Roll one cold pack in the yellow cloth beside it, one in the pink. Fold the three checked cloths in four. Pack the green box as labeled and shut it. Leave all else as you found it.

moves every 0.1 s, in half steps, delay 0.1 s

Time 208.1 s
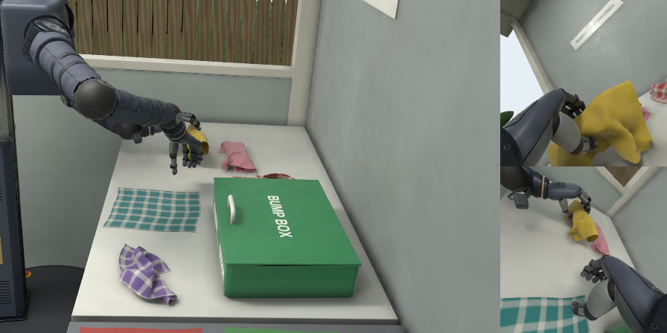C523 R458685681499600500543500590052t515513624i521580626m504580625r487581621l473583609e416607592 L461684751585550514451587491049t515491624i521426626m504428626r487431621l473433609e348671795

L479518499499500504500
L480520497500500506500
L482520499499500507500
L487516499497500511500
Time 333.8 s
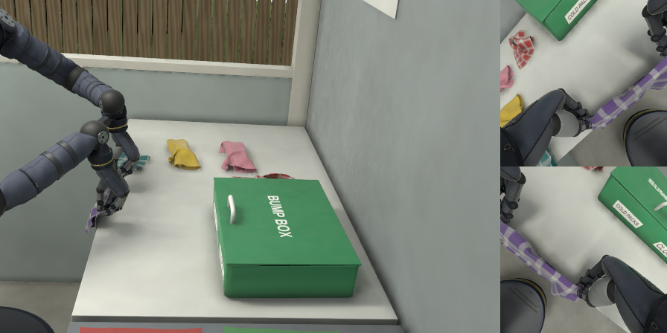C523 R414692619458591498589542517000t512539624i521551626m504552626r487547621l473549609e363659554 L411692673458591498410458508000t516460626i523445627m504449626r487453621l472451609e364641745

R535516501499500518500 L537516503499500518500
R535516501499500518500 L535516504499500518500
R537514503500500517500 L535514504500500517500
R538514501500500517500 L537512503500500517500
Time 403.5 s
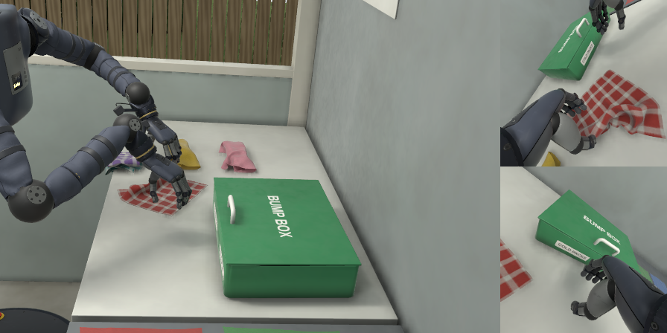C523 R456680617500600500600500491052t515513624i521580625m504580625r487581622l473583609e390655553 L443685686500600500416500554052t515487624i521420625m504419626r488419622l473417609e375625763

R480520571500514500500 L554504520500494500500
R482524564500512500500 L552508518500494500500
R483526562500510500500 L551516517500494500500
R484528558500510500500 L551522517500494500500
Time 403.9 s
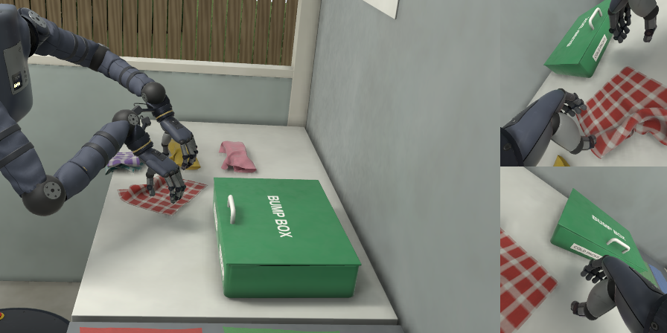C523 R452685632500600500598500480052t515513624i521580625m504580625r487581622l473583609e392659568 L455686691499600500413499550052t515487624i521420625m504419626r488419622l473417609e379626760

R486530554500510500500e499504552 L550524518501494499500
R489526545500510500500e500502542 L542522514
R493518533500508500500 L533518510500496500500
R496512521 L520512506
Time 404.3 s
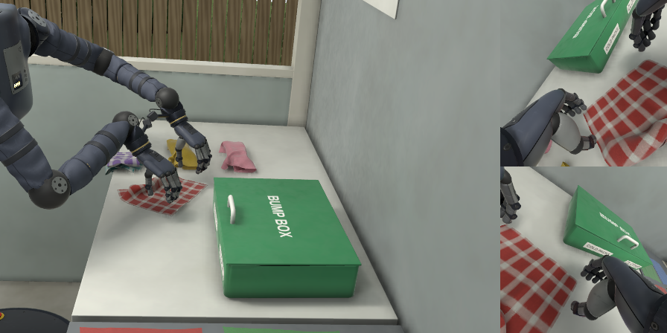C523 R449691644500600500596500472052t515513624i521580625m504580625r487581622l473583609e391660579 L465691694499600500412499547052t515487624i521420625m504419626r488419622l473417609e384628756

L507504501
R499502501
hold
L500500500
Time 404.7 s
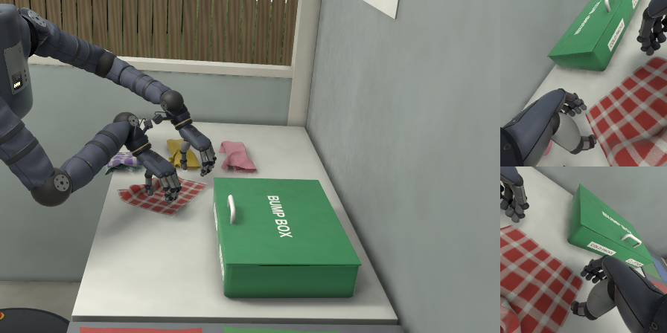C523 R449692647500600500596500471052t515513624i521580625m504580625r487581622l473583609e391661582 L468692695499600500411499546052t515487624i521420625m504419626r488419622l473417609e385629755

R501502499 L500504500
R501508499 L500508500500502500500
R500516500501498501500 L499514499
R500522500501494501500 L499520496500504500500
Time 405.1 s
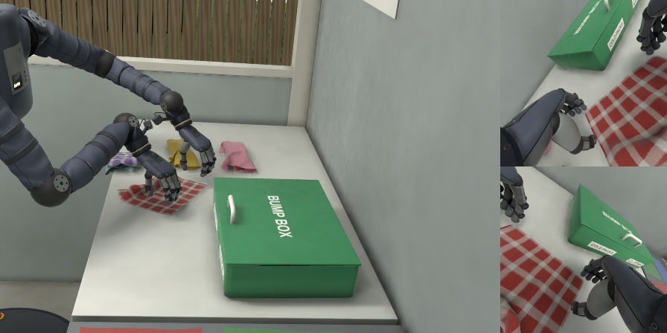C523 R449693647500600500596500471052t515513624i521580625m504580625r487581622l473583609e391661582 L468693695499600500411499546052t515487624i521420625m504419626r488419622l473417609e385629755

R500524497500494500500 L499524496501506499500
R499522499500494500500 L499524499501506499500
R500520500500496500500 L500522500500504500500
R500518500 L500518500
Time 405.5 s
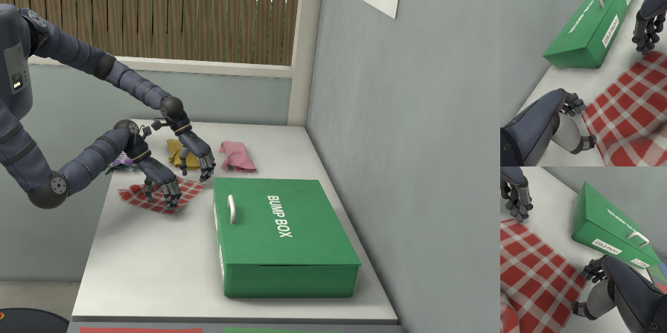C523 R449698646499600500597501475052t515513624i521580625m504580625r487581622l473583609e389662580 L468698695499600501413499549052t515487624i521420625m504419626r488419622l473417609e385631754

R500514500 L501512499
R499510501 L500510500
R500508500 L500508500
R500506500 L499506499
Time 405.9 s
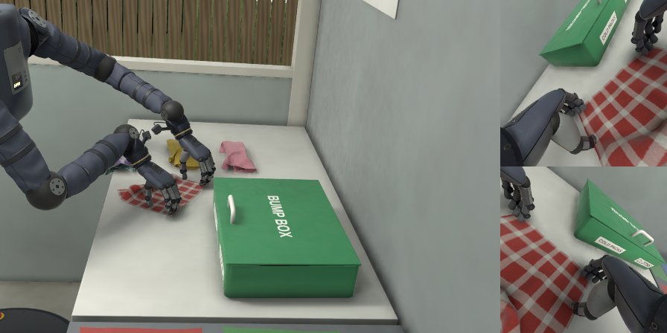C523 R449701647499600500597501475052t515513624i521580625m504580625r487581622l473583609e388662580 L468701695499600500413499550052t515487624i521420625m504419626r488419622l473417609e385632753

R500504500 L500504500
hold
R500504500m500501500 L500504500
Lm501500500
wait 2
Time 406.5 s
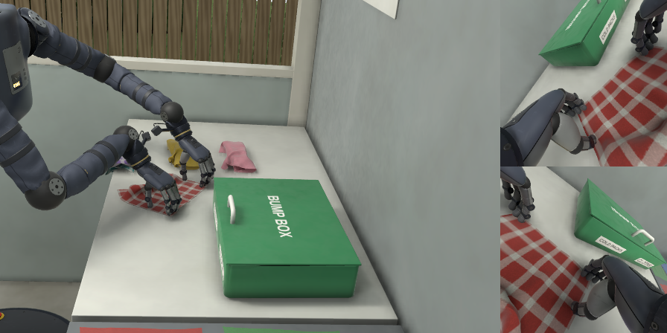C523 R449701647500600500597500475052t515513624i521580625m504580625r487581622l473583609e388663580 L468701694500600500413500550052t515487624i521420625m504420625r488419622l473417609e385632753

Rm500501501
Lm500499500
Rt500505500i500495500m500496500r500495500l500494500 Lt500495500i500505500m500505500r500505500l500506500
R501504499m500495500 L500504500
R503504500t500505500r500495500l500494500 L501504499t500495500i500505500r500505500l500506500
R504504499t500504500i500495500m500496500r500495500l500494500 L501504499t500496500i500505500m500505500r500505500l500506500
Rt500504500m500496500r500495500l500495500 L501504499t500496500i500505500m500505500r500505500l500506500
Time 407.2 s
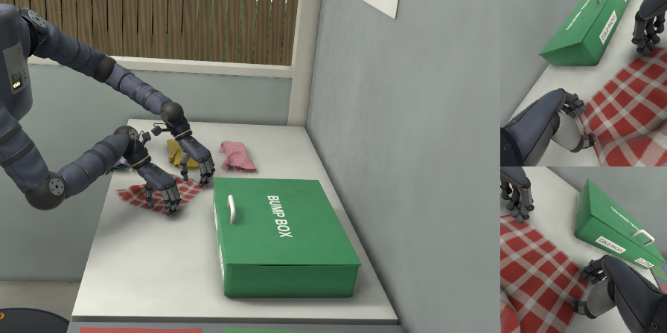C523 R449701646500600500597500475044t515517624i521577625m504576625r487576622l473577609e388662580 L468701694500600500413500550044t515483624i521424625m504424625r488423622l473423609e386632753

R504504499t500504500i500496500m500496500r500495500l500495500 L501504499i500505500r500505500l500506500
Rt500504500i500496500m500496500r500495500l500495500 L504504499t500496500i500505500m500505500r500505500l500505500
R504504499t500504500i500496500m500496500r500495500l500495500 Lt500496500i500505500m499505500r500505500l500505500
Rt500505500i500496500m500496500r500495500l500495500 L503504500t500496500i500505500m499505500r500505500l500505500
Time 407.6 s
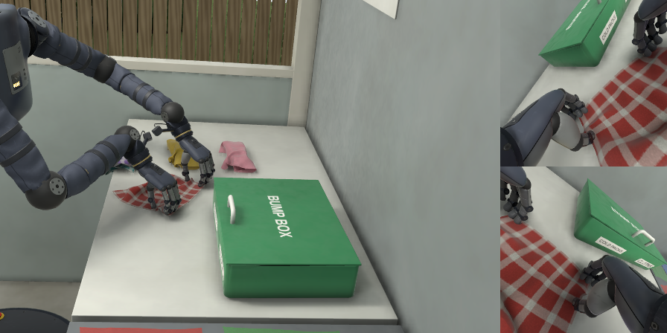C523 R450701646500600500597501475036t515520624i521572625m504571625r487570622l473571609e389662580 L469701694500600500413500550035t515479624i521429625m505430625r488429622l472430609e386633752

R504504499t500505500i500496500m500496500r500495500l500495500 L503504500t500496500i500505500m500505500r500505500l500505500
Rt500505500i500496500m500496500r500495500l500496500 L503504500t500496500i500505500m500505500r500506500l500505500
R503504497t500505500i500496500m500496500r500495500l500496500 L503504500t500496500i500505500m500505500r500506500l500505500
R503504497t500505500i500496500m500496500r500495500l500496500 L503504500t500496500i500505500m500505500r500506500l500505500
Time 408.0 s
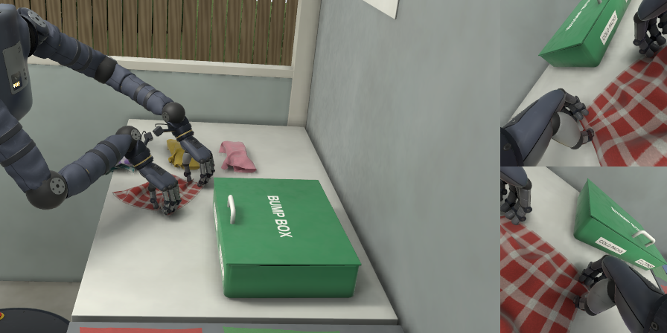C523 R450701646499600500597501475027t515525625i521567625m504567625r487564622l473565609e389662580 L469701693500600500414500550024t515475624i521434625m504436625r488436622l472436609e387633752

R504504499t500506499i500496500m500496500r500495500l500496500 L503504500500500500500t500495500i500505500m500505500r500506500l500505500
R504504499t500506499i500496500m500496500r500494500l500496500 L501504499t500495500i500505500m500505500r500506500l500505500
R504504499t500505500i500496500m500496500r500494500l500496500 L501504499t500495500i500505500m500505500r500506500l500505500
R504504499i500496500m500496500r500494500l500496500 L504504499t500495500i500505500m500505500r500506500l500505500
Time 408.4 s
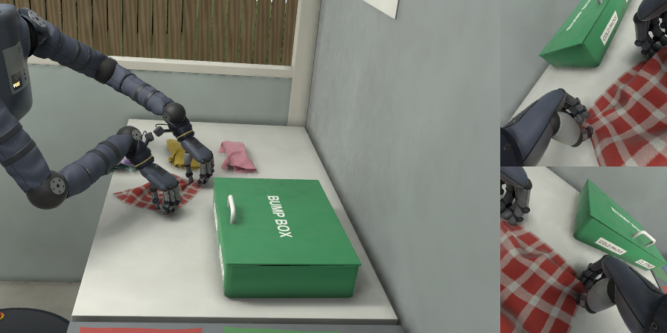C523 R451701646499600500597501475017t515531624i521563625m504562625r487558622l473560609e389662580 L470701693500600500414500550014t515470624i521440626m504442625r488443622l472442609e387633751

R503504497t500503500i500496500m500496500r500494500l500496500 Lt500495500i500506500m500505500r500506500l500505500
R503504497t500505500i500496500m500496500r500494500l500496500 L503504500t500494500i500506500m500505500r500506500l500505500
R504504499t500505500i500495500m500496500r500495500l500495500 L503504500t500493500i500506500m500506500
R504504499t500505500i500495500m500496500l500495500 L503506497t500492499i500507498m500506499l501503500
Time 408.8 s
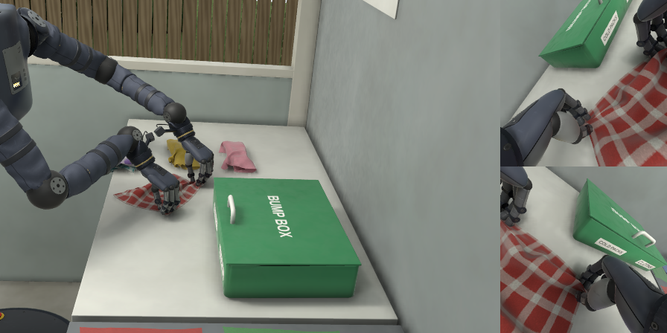C523 R452701646499600500597501475008t515534624i521558625m504557625r487550622l473555609e389662580 L471701693500600500414500550005t515467625i521446626m504447626r488451622l472449609e387633751

R504504499t500506500i500495500m500495500l500495500 L503506497t500493498i500504499m500503499
R506506497t500507500i500495500m500495500 Lt500487496i500506498m501504498
Rt500504499i500494499m500494499 L503508500t501485496i499506498m501504498
R504506499t500502499i500493499m500493499 L504508499
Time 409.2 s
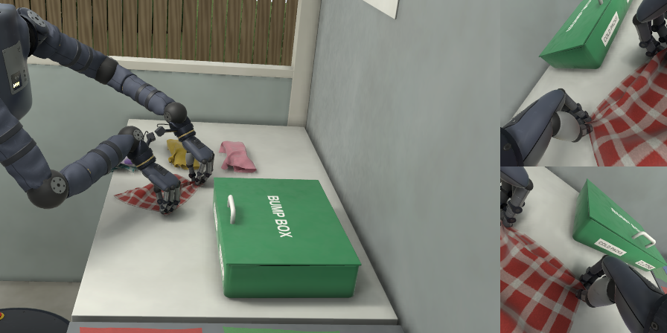C523 R452701646500600501597501475002t515537626i521554626m504554626r487547622l473549609e390662580 L471701692500600500414500550000t515465625i521450625m504450626r488453622l473451609e388633750

R506508497t501508498i500497499m500497499 L504508499
Rt501513496i500496498m500498498
R504506499t501517495i500496498m501498498 L504508501
R506508497
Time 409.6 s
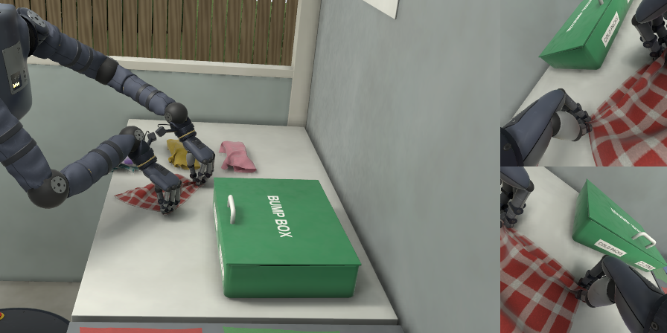C523 R453701646499600501597501475001t515535626i521550625m504552626r487547622l473549609e390661581 L472701692500600500414500550000t515464625i521450626m504450626r488453622l473452609e388633750

L504508499
R506506497m500496498 L504508499
R506506497
R506508497 L503508500
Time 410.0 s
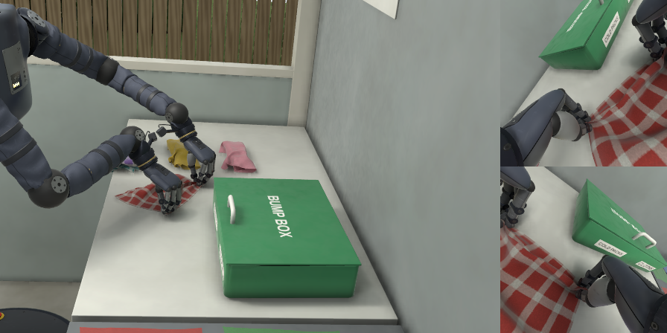C523 R453701646499600501597501475000t514536626i521550625m504552626r487547622l473549609e390661581 L472701692500600500414500550000t515464625i521450626m504450626r488453622l473452609e389633749

hold
hold
hold
R503500497t502518495i499495498 L501502501t501485495i500508497m500505498
R503492497t503524492i499492496m500494497 L501494501t502479492i499511496m500506497
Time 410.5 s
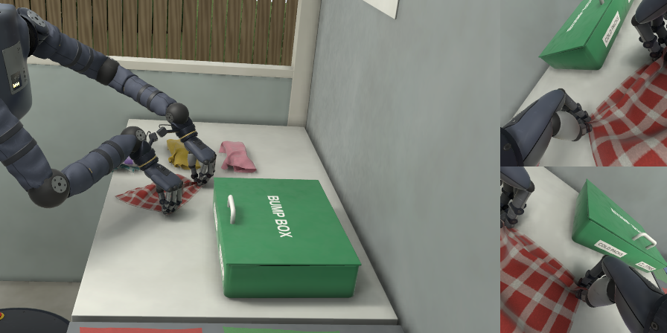C523 R454701645499600501597501475000t514536626i521550625m504552626r487547622l473549609e390661581 L473701691500600500414500550000t515464625i521450626m504450626r488453622l473452609e389633749

R503480497500498500500t503526491i499491496 L500480503t502477491i499512495m500507496
R499468499i499490496m501493497e513490493 L500466503500498500500
R496458499t503526491m501493497 L499458501501498501500m501506497
R496454499500498503500 L497454500
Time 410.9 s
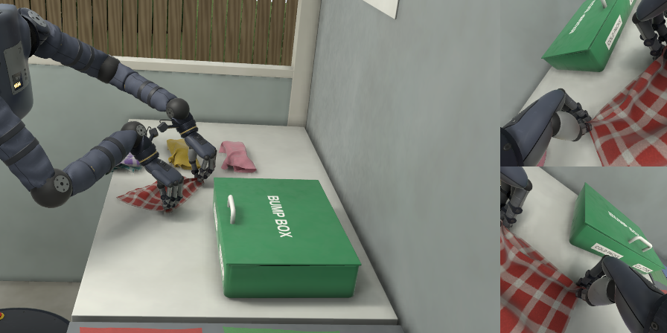C523 R454696645499600501597501476000t515537626i522550625m504552626r487547622l473549609e392660580 L473696692499600501413499549000t515463625i521449626m503451625r488453622l473452609e389632750

R499452496 L497452500500498503500
R499450496500496503500t502526491i497489496 L497450500500496503500e504474513
R497444494501494501500 L492442497500494503500
R494436492501490501500 L484436496500490503500
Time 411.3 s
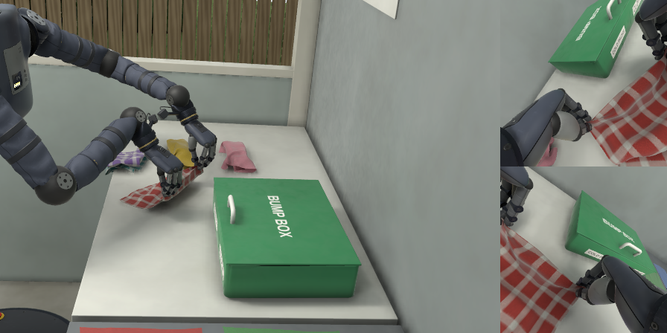C523 R453686644498600501598503479000t514538626i521551626m504552626r487547622l473549609e394658579 L472686692498600501412498548000t515463625i521449626m503451626r488453622l473452609e389628753

R492430486500488503500i499487495 L477430494501488504500
R489430483500488506500 L472428492501490504500
R489434480501490504500e525474477 L466434489501490504500
R486440477501490504500m501492496e534462463 L462442487501488504500
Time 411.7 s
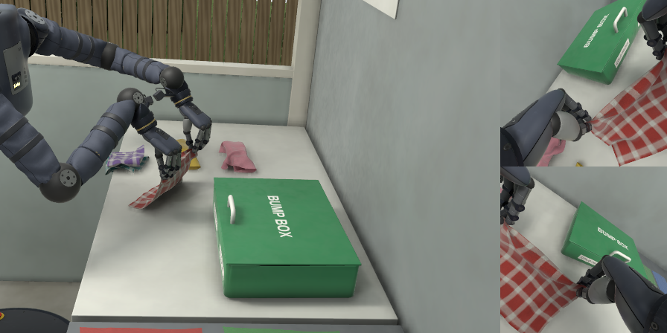C523 R451671641495600501599505487000t514539626i521553626m504552626r487547622l473549609e398655577 L466671691496600501409496541000t515463625i521449626m503451626r488453622l473452609e389622756

R483452475500488506500e532460456 L460454486503488506500
R480466475501488507500e523468458 L456464484501488507500
R472476472501488510500e508482460 L448474479501488510500
R465478468501486513500 L436480473501488513500
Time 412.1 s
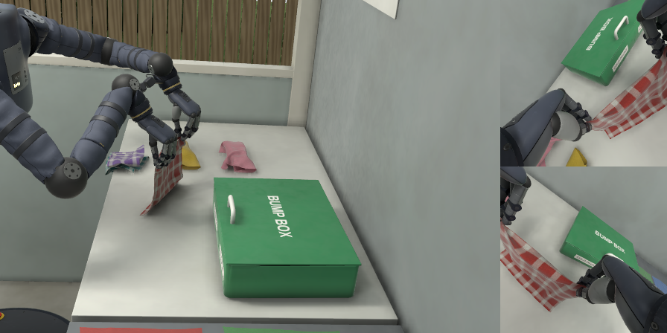C523 R447662636491600502599509495000t514539626i521553626m504552626r487547622l473549609e404648569 L457662687491600501406491532000t515463625i521449626m503451626r488453622l473452609e388619758

R456482465501486513500e493496462 L428484468501486513500
R449486463501486513500e497484449 L424486466501486513500
R446490463501486513500e501472439 L424490466503486514500
R448494468500486514500e504464439 L425494470503488514500
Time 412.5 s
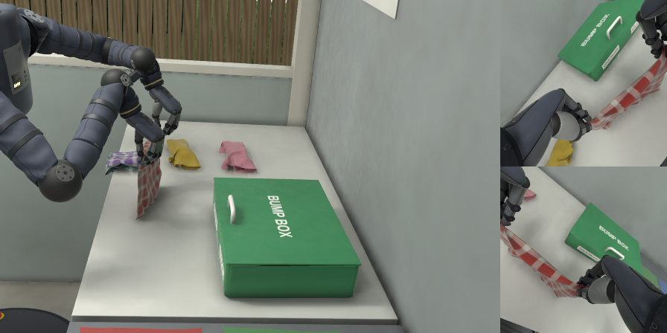C523 R437658629483598501598517505000t514539626i521553626m504552626r487547622l473549609e403646560 L442658681483598501404483522000t515463625i521449626m503451626r488453622l473452609e389619757

R450498473501488516500e503468449 L429498475501490516500
R450500479501492516500e500472458 L434500479500492514500
R450502482500494514500e499476462 L435504480500494514500
R450504482500492514500e497474463 L436504482500494514500
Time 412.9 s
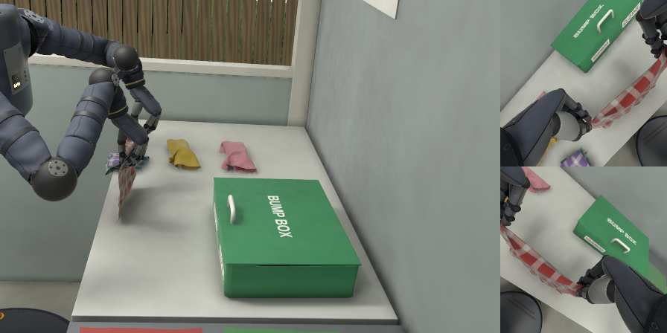C523 R426658623473596500595527513000t514539626i521553626m504552626r487547622l473549609e404639548 L426658675473596500405473515000t515463625i521449626m503451626r488453622l473452609e391620755

R453506484500492514500e497476466 L439506484500494514500
R456508487500494511500e497476472 L446508486500494511500
R466508492500496508500e499480479 L459508490500496508500
R476506493500496506500e499486484 L472506494501496507500
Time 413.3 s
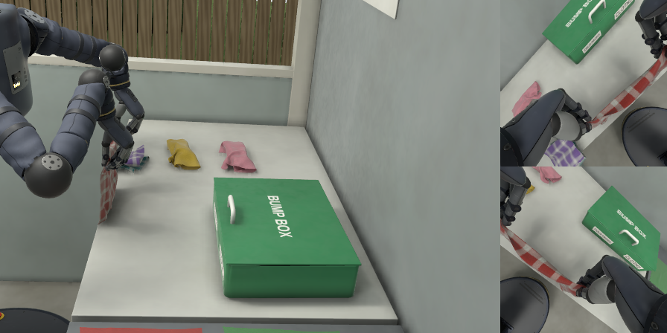C523 R416659620465594499592535517000t514539626i521553626m504552626r487547622l473549609e403634541 L414659672465594498407465511000t515463625i521449626m503451626r488453622l473452609e392622754

R487502496500498506500e500494492 L486504497
R496500499500500503500 L496502499500500503500
R500500500 L500500500
hold
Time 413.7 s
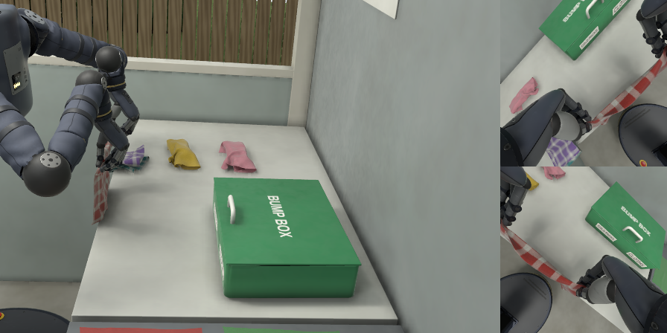C523 R414660619462593498591537518000t514539626i521553626m504552626r487547622l473549609e403632539 L411660671462593498408463509000t515463625i521449626m503451626r488453622l473452609e392623753

hold
hold
hold
hold
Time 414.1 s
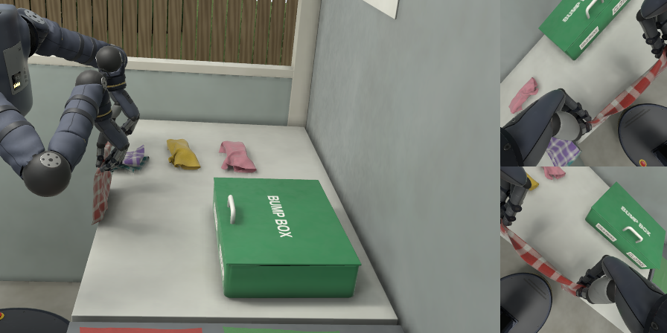C523 R414660619462593498591537518000t514539626i521553626m504552626r487547622l473549609e403632539 L411660671462593498408463509000t515463625i521449626m503451626r488453622l473452609e392623753

hold
R500500500
hold
hold
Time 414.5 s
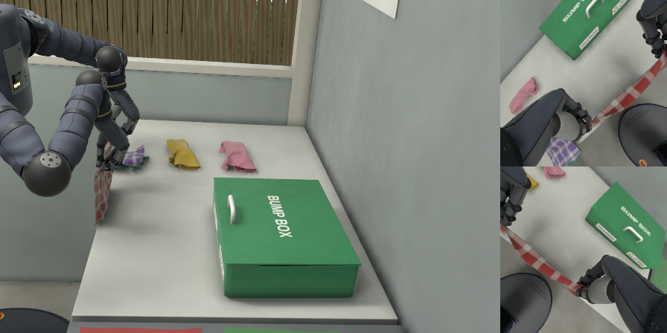C523 R414660619462593498591537518000t514539626i521553626m504552626r487547622l473549609e403632539 L411660671462593498408463509000t515463625i521449626m503451626r488453622l473452609e392623753

hold
hold
hold
hold
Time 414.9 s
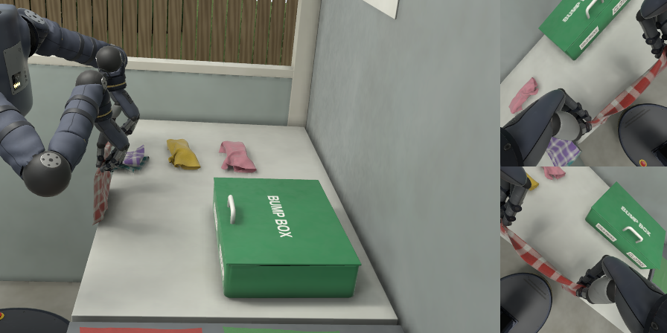C523 R414660619462593498591537518000t514539626i521553626m504552626r487547622l473549609e403632539 L411660671462593498408463509000t515463625i521449626m503451626r488453622l473452609e392623753

hold
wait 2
R496500499500500503500e501492496 L494500500500500503500
R490500499500498506500e504486496 L489500500500500506500
R484502499499498510500e506486494 L482502499499498510500
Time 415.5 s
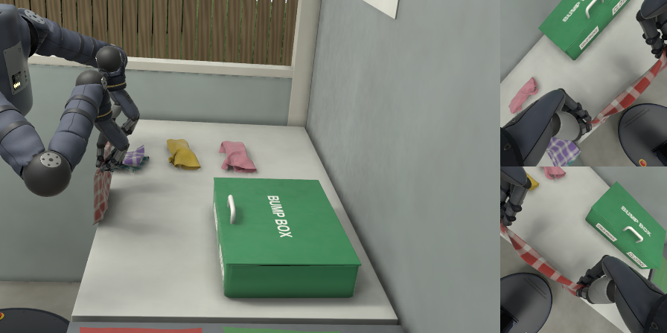C523 R413660619462592498591538518000t514539626i521553626m504552626r487547622l473549609e403632539 L411660671462592498408462509000t515463625i521449626m503451626r488453622l473452609e392623753

R479504499500498514500e503488494 L477504497499498513500
R479506499500498517500e503488494 L476506499499498516500
R480508497500498517500e501490496 L476508499500498517500
R482512499499498513500e500492494 L476514499500498514500
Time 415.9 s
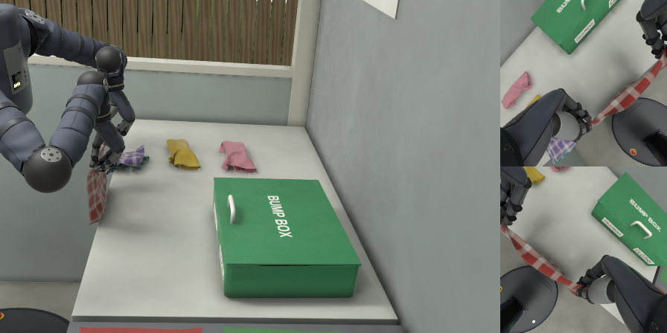C523 R409660619453588497586546520000t514539626i521553626m504552626r487547622l473549609e404629538 L406660671454589497412454509000t515463625i521449626m503451626r488453622l473452609e392624753

R482520499499498510500e497496494 L479520499499498510500
R484532499499498507500e493506493 L480532500499498507500
R487540499500498506500 L482540499500498506500
R492544500 L489544500500498506500
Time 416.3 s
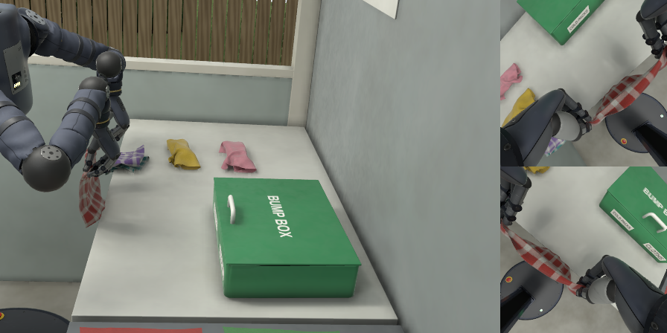C523 R405665619446584496582553520000t514539626i521553626m504552626r487547622l473549609e403629537 L401665671447584496416447508000t515463625i521449626m503451626r488453622l473452609e390626753

R496548499500500503500 L496546499t502478492
R503548500500500503500 L503548500
R508550500 L507550501
R513548501 L514548503
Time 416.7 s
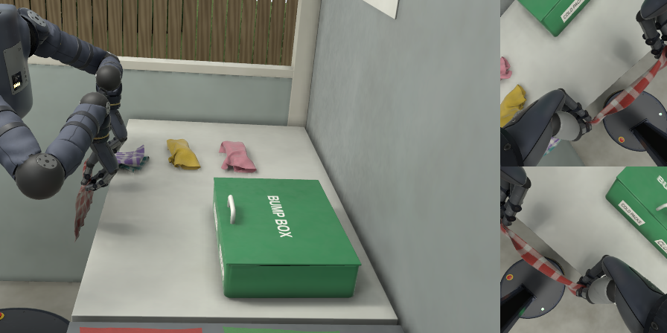C523 R404675619444583495581556521000t514539626i521553626m504552626r487547622l473549609e400633536 L400675670444583495417445507000t515463625i522449626m503451626r488453622l473452609e387630753

R518546501499500496500 L520546503500500497500
R528542503501500493500 L530542501500500494500
R540538503503500492500 L538538504500500492500e501502496
R547534501500500492500e494514508 L547534504501500490500
